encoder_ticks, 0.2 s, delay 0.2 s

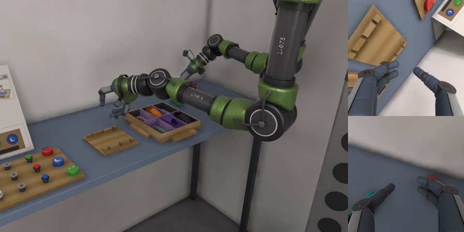R joints 22 7 89 44 -78 45, 628 -342 83, 68 -13 -72, 1 -98 19, 45, tips 0 -32 146, 12 30 146, -12 31 146. L joints -7 -6 103 -48 -24 -118, 619 196 131, 67 -3 -74, 71 31 63, 30, tips 0 24 145, 12 -23 147, -12 -23 147. Torso joints 688. Base. Camera -73 990 594, 44 -79 -42, -87 -50 4
2298,2126,3060,2551,1161,2565,45,0,-32,146,12,30,146,-12,31,146,1969,1975,3218,1505,1780,702,30,0,24,145,12,-23,147,-12,-23,147,688,0,0,2048

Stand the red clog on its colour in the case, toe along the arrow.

2413,2227,2919,2577,1091,2431,45,0,-32,146,12,30,146,-12,31,146,1969,1974,3219,1504,1779,702,29,0,24,145,12,-23,147,-12,-23,147,688,0,0,2048
